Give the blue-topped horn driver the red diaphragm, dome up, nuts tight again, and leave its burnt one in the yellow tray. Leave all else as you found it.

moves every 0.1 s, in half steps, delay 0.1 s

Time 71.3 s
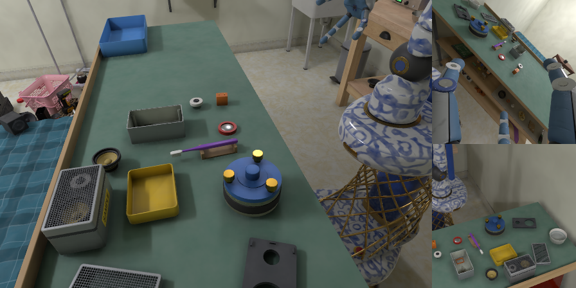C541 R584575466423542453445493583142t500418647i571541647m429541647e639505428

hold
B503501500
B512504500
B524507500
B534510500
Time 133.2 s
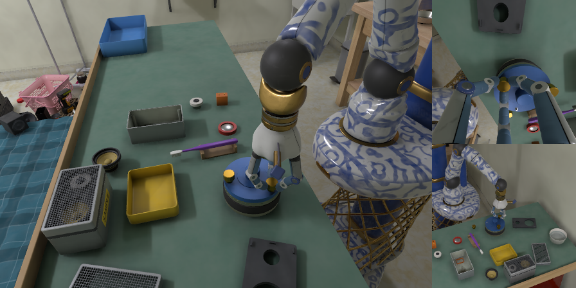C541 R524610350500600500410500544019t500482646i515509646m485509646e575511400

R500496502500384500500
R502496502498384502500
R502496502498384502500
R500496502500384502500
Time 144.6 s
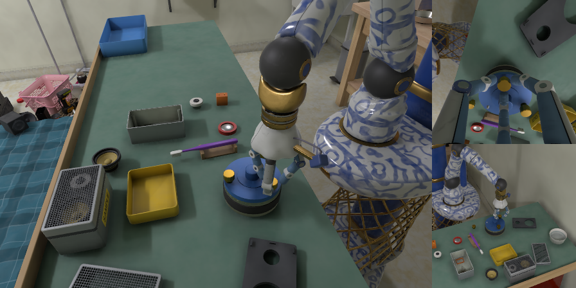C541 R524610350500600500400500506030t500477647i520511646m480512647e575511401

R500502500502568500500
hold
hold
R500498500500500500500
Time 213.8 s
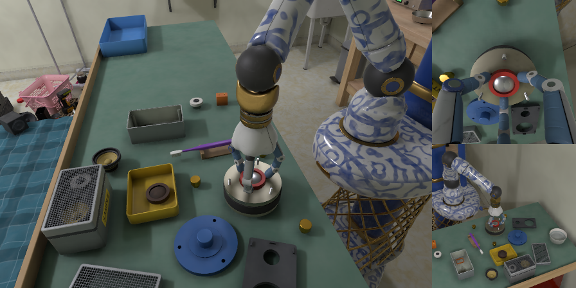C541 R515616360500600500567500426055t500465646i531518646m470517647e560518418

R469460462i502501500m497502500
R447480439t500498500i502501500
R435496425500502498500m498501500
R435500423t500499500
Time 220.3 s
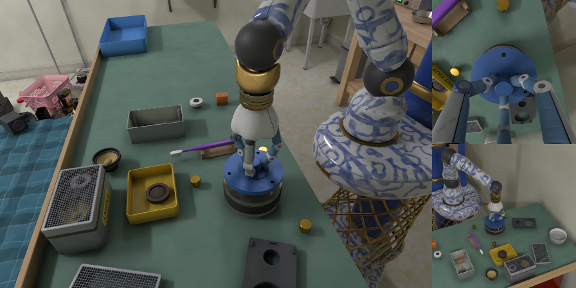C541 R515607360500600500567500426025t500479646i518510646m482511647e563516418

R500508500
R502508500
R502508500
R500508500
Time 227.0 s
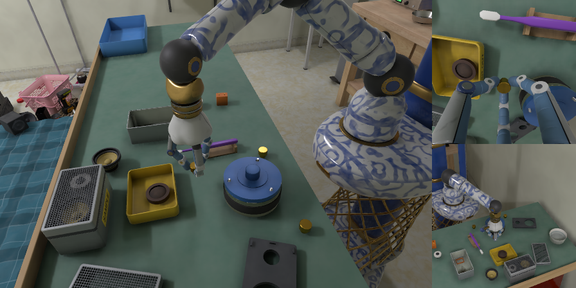C541 R484611367500600500600500491019t500483646i515509646m484509646e542533423

R570480457500466500500t500513494e522478501
R563494462500472500500
R548498472500480500500i484490491
R535500480498486498500
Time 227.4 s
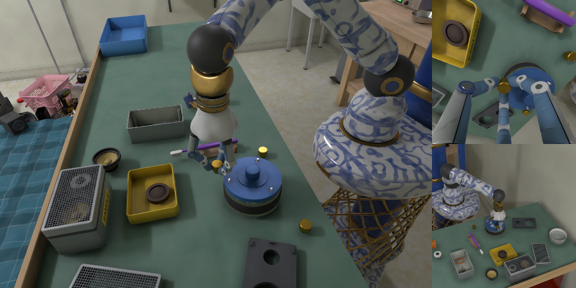C541 R499607359499600500599501515019t500483646i515509646m484509646e547529422

R520500488
hold
R500498500500500500500
hold
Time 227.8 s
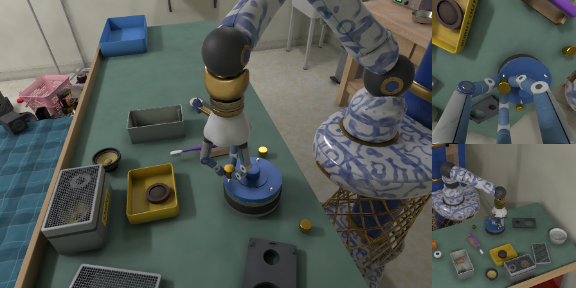C541 R502607357500600500598500520019t500483646i515509646m484509646e547528422

hold
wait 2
R498508500
R498516500
R498516500
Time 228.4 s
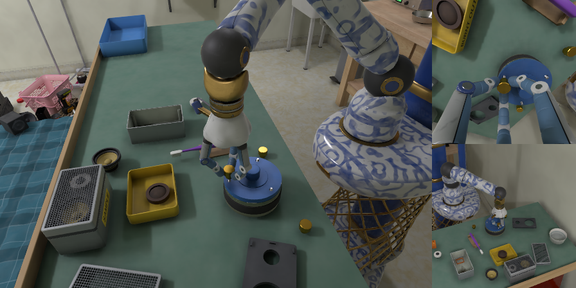C541 R502609357500600500598500520019t500483646i515509646m484509646e546529422

R500510500500502500500
R502508500500510500500
R500508500500524500500
R498506500500560500500
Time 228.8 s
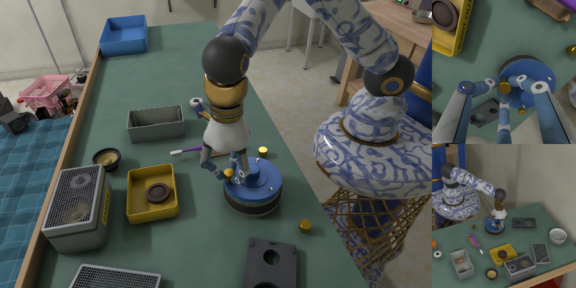C541 R502611357500600500599500511019t500484646i515509646m485510646e546529422

R498504498500596498500
R499504496500612498500
R499504496502616498500
R501504496502618498500e515486474
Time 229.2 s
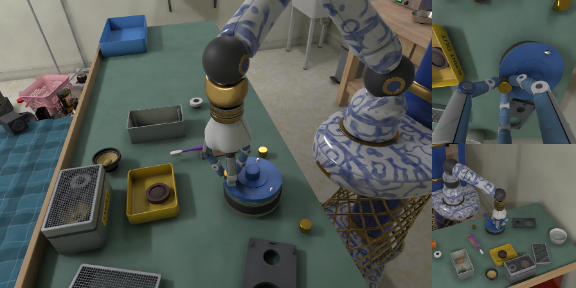C541 R502611357500600500580500440019t500484646i516508647m486510646e551524416

R502504496500616498500t500511495i481492490m513489492
R502506498498616498500
R502506498500616498500
R502504500500616498500
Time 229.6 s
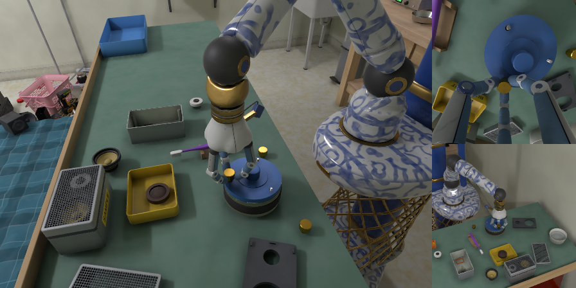C541 R502611357500600500507500400019t500483646i516508646m485509646e555521411

R500504500500616498500
R498506500500618498500
R498506500500618498500
R496504498500616498500
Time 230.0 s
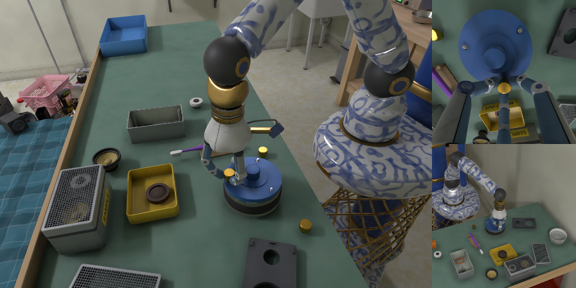C541 R502611357500600500429500430019t500483646i515508646m485509646e559519406

R496506498500616498500e506498483
R497506496500616500500
R499506496500618500500
R499506496500618500500
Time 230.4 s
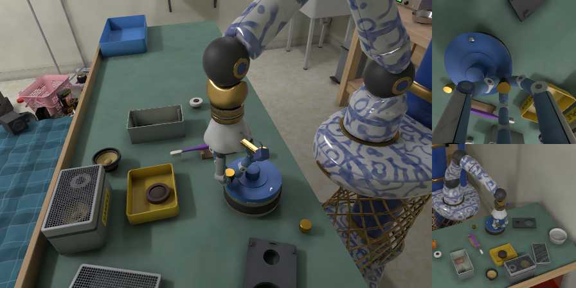C541 R502611357500600500400500508019t500483646i514508646m484508646e561518402

R500506498500616498500
R500504498500616498500
R500504498500616500500
R500506500500618500500e508498487
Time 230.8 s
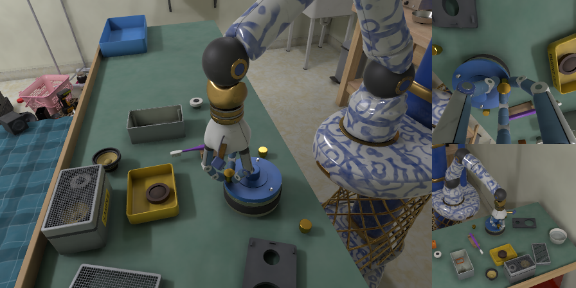C541 R502611357500600500440500580019t500483646i514509646m484508646e564517398

R500504500500616500500
R500502500500616498500
R500500498500618498500
R500500498502618500500
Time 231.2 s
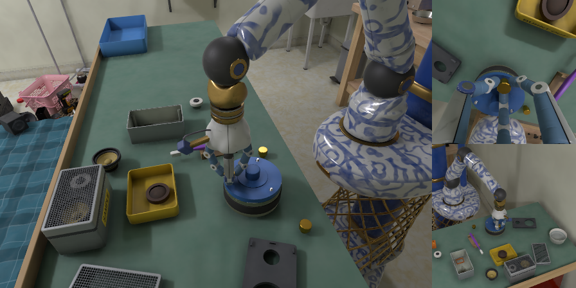C541 R502611357501600499522500598019t500483646i514509646m484509646e566517395

R500498498502608500500
R500498498500568500500i484490490m516491491
R500498498500526500500
hold
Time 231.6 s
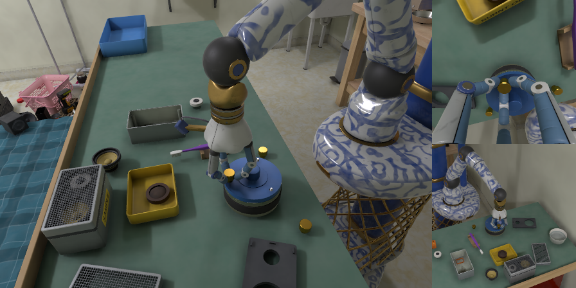C541 R502611357500600500567500574019t500484646i515509646m484509646e567517392

hold
R500496498
R500494498
hold
R500492498
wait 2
R500496498t500508497i486492493m512492494
R500496498500496500500t500503499i495497498m504497498
R500494498500488500500t500499500i501500500m499500500
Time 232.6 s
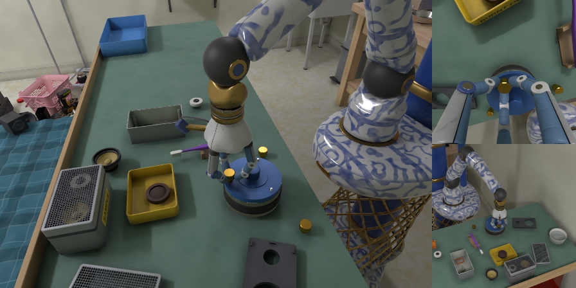C541 R502610357500600500567500574020t500483646i515510647m484509646e567517392

R500494498500474500500t500499500i501500500m499501500
R500494500500438500500t500498499i501500499m499501499
R500498500500404500500t500497500i501500499m498501500
R500500500498388500500t500497500i502501499m497502500e489500523
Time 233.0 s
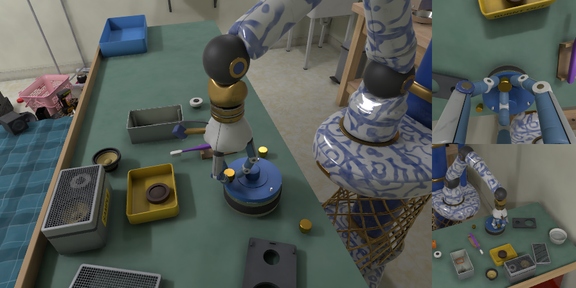C541 R502610357500600500529500596024t500481646i517511647m482511646e567517394

R502500500498386502500
R500500502500386502500i502501500m500501500
R500498500500386500500t500498500m500499500
R500500500500384500500i501500500m500499500
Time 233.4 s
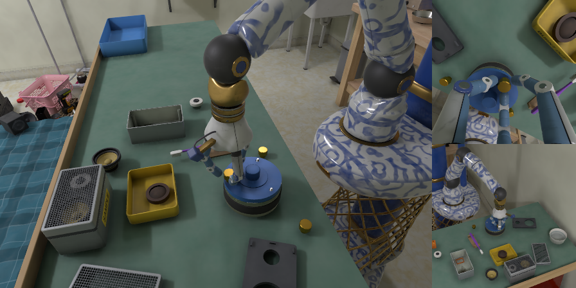C541 R502610356500600500448500585029t500479646i519512647m480512646e564517398

R500500502498384500500
R502500502500386502500
R500500500500386502500m500501500
R500498500500386500500e485506522
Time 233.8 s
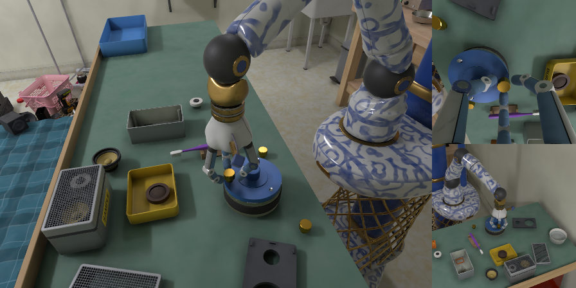C541 R502610357500600500401500516030t500477646i520512647m480511646e563517401

R500498500500386500500
R500500502498386500500
R502500500498384500500
R500500500500384502500
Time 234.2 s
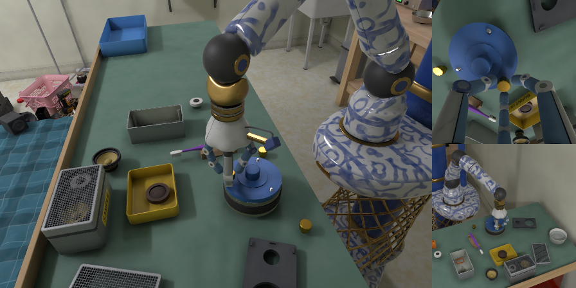C541 R502610357500600500423500436030t500477646i520512647m480512646e560518406

R500500500500386502500
R502500500500386502500
R500498500500386502500e483510526
R500498500500386500500
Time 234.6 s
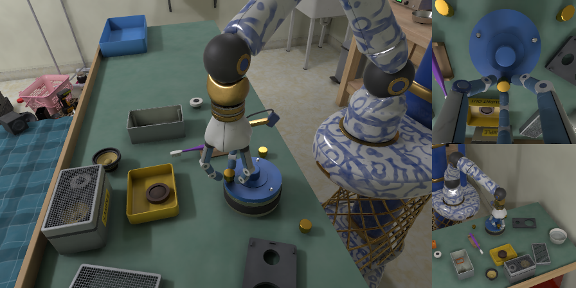C541 R502610357500600500497500400030t500477646i520512647m480512646e557520410

R500500502500384500500
R502500500498384502500
R502500500498386502500
R500500500500386502500
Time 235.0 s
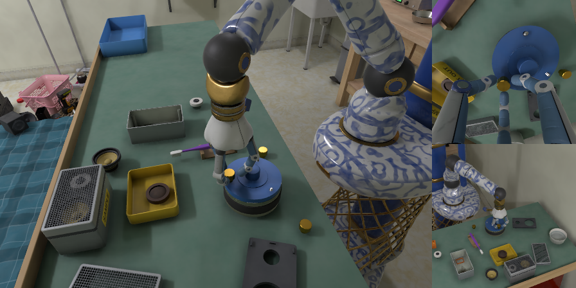C541 R502610357500600500574500432030t500477646i520512647m480512646e553523415

R500502500500386502500
R500502502500386502500e474526529
R500502502500394502500
R500502500500432500500
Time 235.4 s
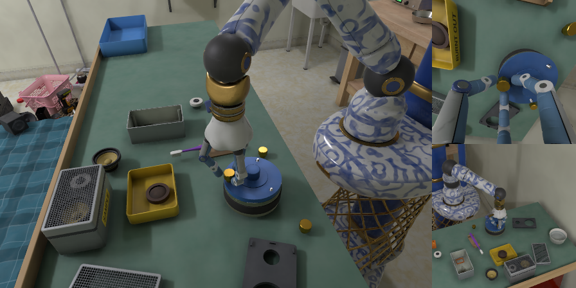C541 R502610357500600500600500509030t500477646i520512647m480512646e548527421

R502502500500474500500
R500500500
hold
Rt500502500i498498500m502498500
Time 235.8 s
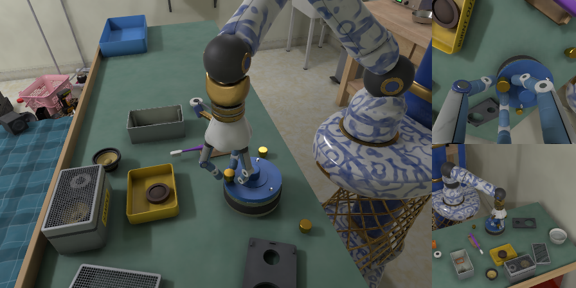C541 R502610357500600500598500520030t500477646i520512647m480512646e547528422

R500500500500502500500t500504500i496497500m504497500
R500500500500504500500
Rt500504500i496498500m504498500
R500500500500502500500t500499500i496498500m504498500
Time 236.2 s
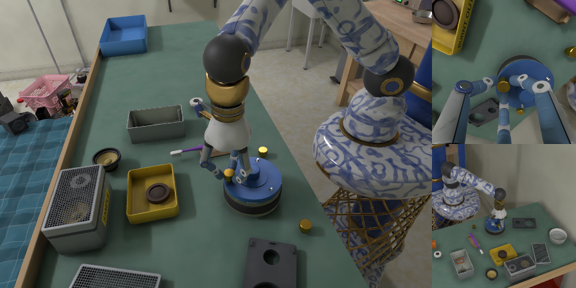C541 R502610357500600500598500519023t500480646i517509647m483510647e547528421

R502500500500504500500i498499500m499500500
R502500500500514500500t500506498i493496497m507496497
R500500500500552498500t500512495i487493492m513492492
R500500498500592498500t500512495
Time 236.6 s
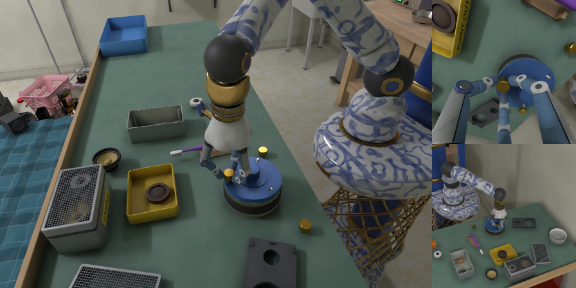C541 R502610357500600500600500501020t500481646i515508646m485509646e548527420

R500500498500612498500t500511495i487493492m513491492
R500498500500616498500t500512495i485492492m515490492
R500498500502616498500t500514493i483491490m516489490
R500498500502616498500i482491490m517488490e517484478
